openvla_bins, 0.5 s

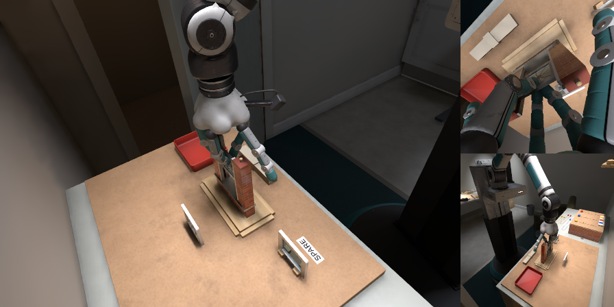R -4 3 578, 11 73 67, -85 42 -31, 3, tips 0 -9 146, 100 -33 139, 6 8 147, -6 8 148, -99 -32 140. Camera 551, -11 -73 -67

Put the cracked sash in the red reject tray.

122 88 91 128 128 128 0 128 128 128 121 130 132 128 128 128 127 127 128 134 130 131
